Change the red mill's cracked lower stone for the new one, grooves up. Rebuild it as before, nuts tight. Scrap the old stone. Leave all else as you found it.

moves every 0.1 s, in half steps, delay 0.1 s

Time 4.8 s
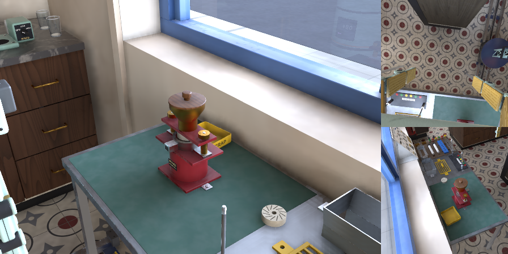C529 R428601363500600500443500582176e354458434

hold
B505500500
B517500500
B532500500
B544501500
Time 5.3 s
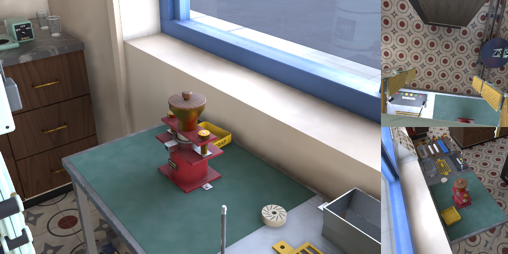C529 R431601365501600500443500582176e356458435

B549501500
B546500500
B536500500
B521501500
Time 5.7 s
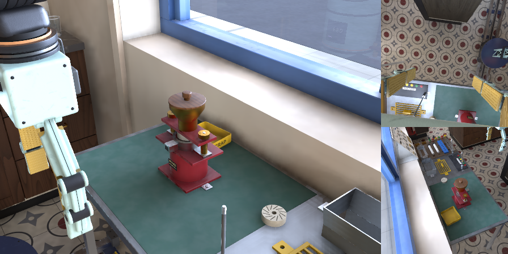C529 R448601377500600500443500582176e372458446

hold
hold
hold
hold
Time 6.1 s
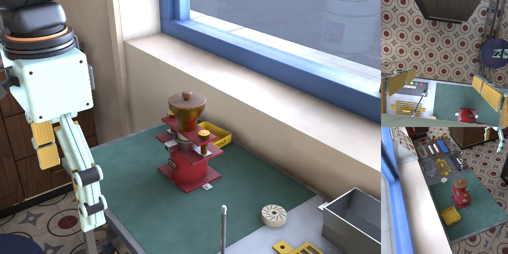C529 R450601378500600500443500582176e376458450

hold
hold
R505486512500504500500
R511472526500508500460
R524460556500512500460
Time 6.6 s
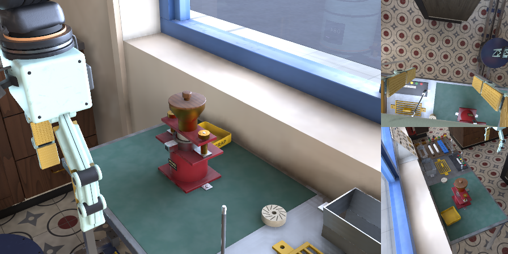C529 R450600379500600500444500583176e376457450

R537462582500518500460
R546466603500520500460
R549470609502522501460
R550474612502522501460
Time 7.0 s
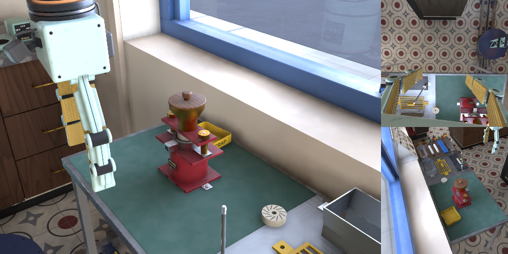C529 R457592395500600499454501589135e376452461

R550478612502522501460
R550480612503522499460
R550484612503522499460
R550488612504522500463
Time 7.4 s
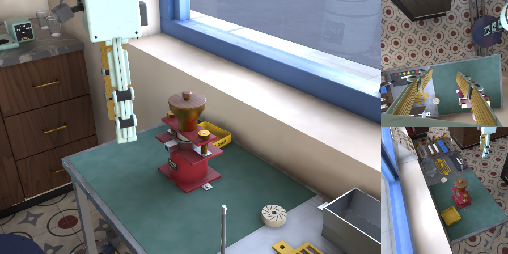C529 R468587419500600498470502595077e379448475

R551490615504522500500
R550492612504522497500
R549494614504522497500
R551494615503522499500
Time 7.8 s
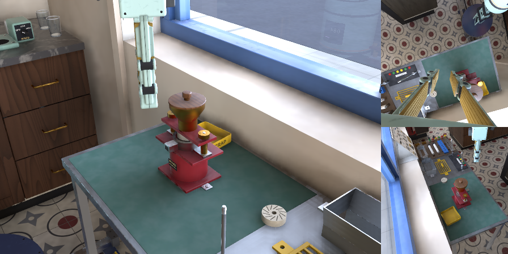C529 R478585443500600499487501599040e383446486

R552500613503520499500
R550506612503520499500
R547510606504522497500
R542518589505518498500
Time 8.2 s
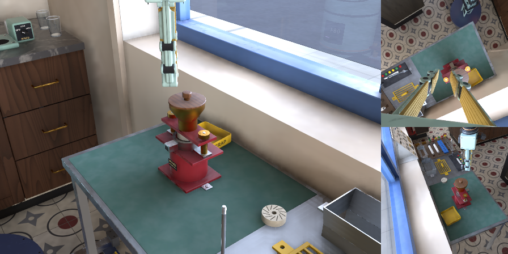C529 R489585467499600498503502600040e388447498

R531524568505514498500
R519532536504508497500
R506530515503504499500
R500520500
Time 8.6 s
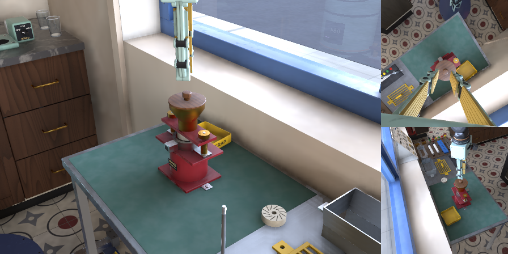C529 R496589482499600499514501599040e394450504

R501510498
hold
R501500498501500498500
hold
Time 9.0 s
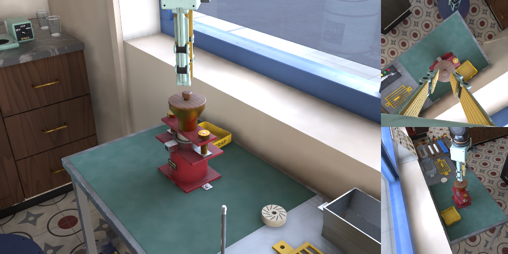C529 R496592483499600500514500599040e395451503

R498500499
R500504500
R503520499
R506540501
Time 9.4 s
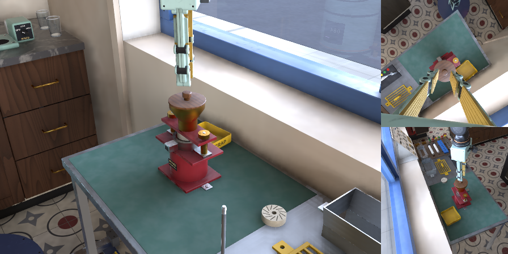C529 R496592482500600500514500599040e395451503

R504550500
R503544499
R500528500
R500514500
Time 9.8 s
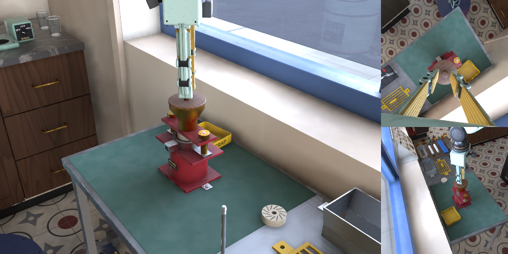C529 R497601482500600500514500599040e399454502

hold
hold
hold
R500500500500500500460
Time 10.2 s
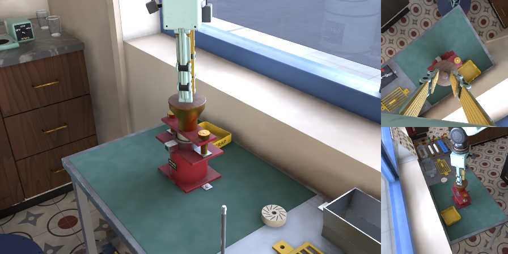C529 R497603482500600500514500599040e399454502

hold
hold
hold
hold
hold
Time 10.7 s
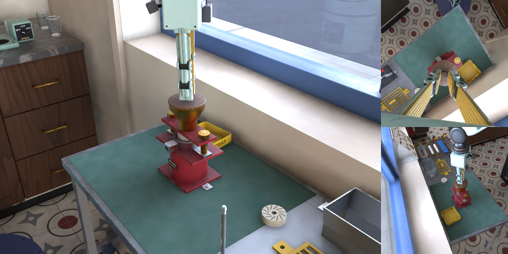C529 R497603482500600500514500599023e399454502

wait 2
R500486500
R496468498
R474456493
R450458484
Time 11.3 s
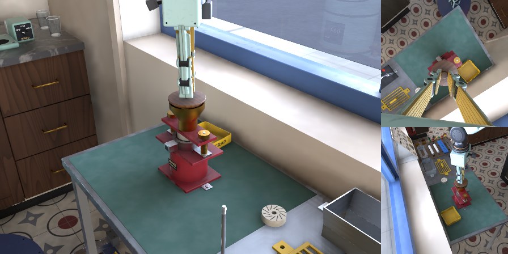C529 R496600482500600500514500599022e398453503

R419472473
R397496468
R391532465
R399562467
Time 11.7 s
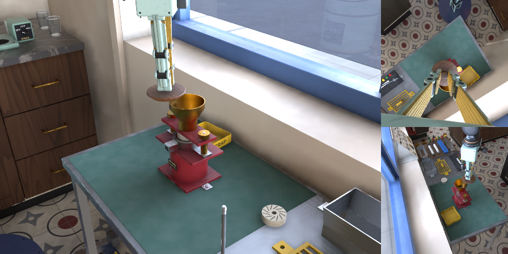C529 R481595477502600500514500599022e385444501

R419590473
R437608481
R458620486
R471624491
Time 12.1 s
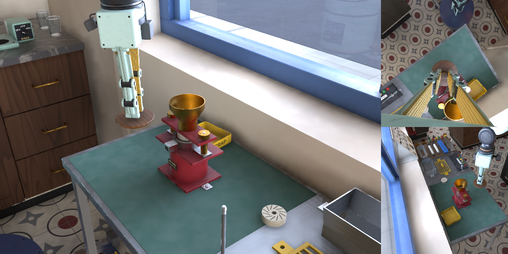C529 R463612472501600501515499599022e383444496

R481624494
R489622496
R496612498
R500598500
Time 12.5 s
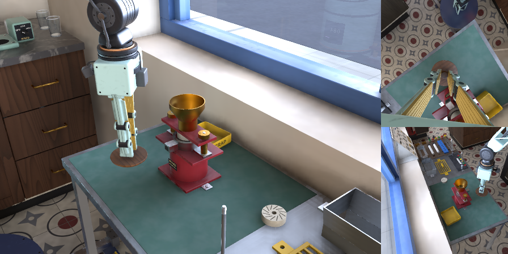C529 R458639470499600501514500599022e397456490

R499572502
R497548501
R497526501
R500514500500500500517
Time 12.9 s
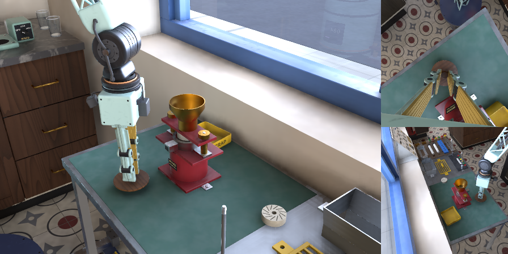C529 R458656470500600500514500599022e408466487

R500504500500500500500
hold
hold
hold
